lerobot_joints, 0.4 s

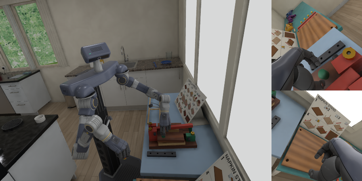R joints 73 45 -41 115 55 -105 -6, 414 -359 242, 0 0 -100, 99 17 0, 18, tips 15 24 125, 16 69 125, 7 44 74, -10 40 66, -22 39 59. L joints 28 54 -69 84 68 -70 -30, 500 14 118, 0 0 -100, -30 95 0, 36, tips 15 -21 125, 23 -72 126, 6 -72 125, -10 -40 67, -21 -39 60. Torso joints 659. Base. Camera 820 -789 887, -48 76 -43, 87 47 -13
{"right_j1.pos": 73.1, "right_j2.pos": 45.2, "right_j3.pos": -41.0, "right_j4.pos": 115.2, "right_j5.pos": 54.6, "right_j6.pos": -104.9, "right_j7.pos": -6.5, "right_grip.pos": 19, "right_thumb_x.pos": 15.0, "right_thumb_y.pos": 23.6, "right_thumb_z.pos": 124.8, "right_index_x.pos": 15.6, "right_index_y.pos": 69.1, "right_index_z.pos": 125.4, "right_middle_x.pos": 6.6, "right_middle_y.pos": 43.8, "right_middle_z.pos": 73.8, "right_ring_x.pos": -9.9, "right_ring_y.pos": 40.0, "right_ring_z.pos": 65.7, "right_little_x.pos": -21.6, "right_little_y.pos": 39.1, "right_little_z.pos": 59.0, "left_j1.pos": 28.5, "left_j2.pos": 53.7, "left_j3.pos": -68.9, "left_j4.pos": 84.0, "left_j5.pos": 68.5, "left_j6.pos": -70.4, "left_j7.pos": -29.7, "left_grip.pos": 38, "left_thumb_x.pos": 14.6, "left_thumb_y.pos": -21.0, "left_thumb_z.pos": 124.8, "left_index_x.pos": 23.4, "left_index_y.pos": -72.0, "left_index_z.pos": 125.7, "left_middle_x.pos": 6.4, "left_middle_y.pos": -72.3, "left_middle_z.pos": 125.2, "left_ring_x.pos": -10.0, "left_ring_y.pos": -39.8, "left_ring_z.pos": 66.5, "left_little_x.pos": -21.5, "left_little_y.pos": -38.6, "left_little_z.pos": 59.8, "t1.pos": 658.7, "forward.pos": 0.0, "left.pos": 0.0, "turn_left.pos": 0.0}

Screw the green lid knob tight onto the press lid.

{"right_j1.pos": 73.1, "right_j2.pos": 45.3, "right_j3.pos": -40.9, "right_j4.pos": 115.2, "right_j5.pos": 54.6, "right_j6.pos": -104.9, "right_j7.pos": -6.4, "right_grip.pos": 18, "right_thumb_x.pos": 15.2, "right_thumb_y.pos": 22.8, "right_thumb_z.pos": 124.8, "right_index_x.pos": 15.5, "right_index_y.pos": 69.0, "right_index_z.pos": 125.4, "right_middle_x.pos": 6.5, "right_middle_y.pos": 43.9, "right_middle_z.pos": 73.9, "right_ring_x.pos": -9.9, "right_ring_y.pos": 39.9, "right_ring_z.pos": 65.7, "right_little_x.pos": -21.4, "right_little_y.pos": 39.1, "right_little_z.pos": 59.0, "left_j1.pos": 28.7, "left_j2.pos": 52.8, "left_j3.pos": -69.8, "left_j4.pos": 83.5, "left_j5.pos": 68.1, "left_j6.pos": -69.2, "left_j7.pos": -30.3, "left_grip.pos": 38, "left_thumb_x.pos": 15.1, "left_thumb_y.pos": -21.9, "left_thumb_z.pos": 124.3, "left_index_x.pos": 23.2, "left_index_y.pos": -72.0, "left_index_z.pos": 125.6, "left_middle_x.pos": 6.6, "left_middle_y.pos": -72.7, "left_middle_z.pos": 125.3, "left_ring_x.pos": -10.1, "left_ring_y.pos": -39.9, "left_ring_z.pos": 65.6, "left_little_x.pos": -21.2, "left_little_y.pos": -38.6, "left_little_z.pos": 59.9, "t1.pos": 658.2, "forward.pos": -0.1, "left.pos": 0.0, "turn_left.pos": 0.0}
